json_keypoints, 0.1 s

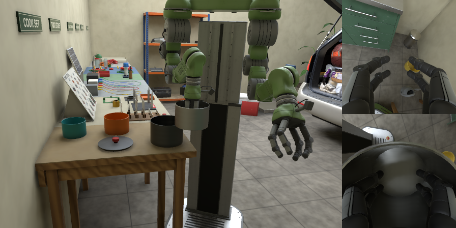R 318 -53 160, 0 0 -100, 99 17 0, 71, tips 18 -41 146, 18 46 147, -18 48 148, -18 -46 147. L 608 310 188, 65 14 -74, 49 -83 27, 39, tips 18 28 146, 18 -28 146, -18 -28 146, -18 28 146. Base. Camera 1373 170 516, -91 -27 -30, -29 96 2
{"right": {"points": [317.8, -53.7, 280.0, 273.3, -61.1, 159.8, 363.0, -45.9, 160.1], "thumb": [18.4, -41.0, 146.4], "index": [18.4, 46.0, 147.3], "middle": [-18.4, 48.2, 148.2], "ring": [-18.4, -45.8, 147.3]}, "left": {"points": [530.0, 293.2, 277.3, 622.9, 285.6, 196.0, 593.8, 334.9, 179.9], "thumb": [18.4, 28.0, 146.2], "index": [18.4, -27.5, 146.4], "middle": [-18.4, -27.5, 146.4], "ring": [-18.4, 27.5, 146.4]}, "base": [0.0, 0.0, 0.000]}

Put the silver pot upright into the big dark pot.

{"right": {"points": [317.7, -53.7, 280.3, 266.3, -62.3, 160.1, 369.7, -44.7, 160.5], "thumb": [18.4, -47.3, 145.5], "index": [18.4, 53.3, 145.8], "middle": [-18.4, 54.8, 146.7], "ring": [-18.4, -52.4, 146.0]}, "left": {"points": [530.0, 293.5, 277.1, 622.8, 285.9, 195.9, 593.8, 335.3, 179.8], "thumb": [18.4, 28.2, 146.3], "index": [18.4, -27.5, 146.5], "middle": [-18.4, -27.5, 146.5], "ring": [-18.4, 27.6, 146.5]}, "base": [-0.1, 0.0, -0.025]}
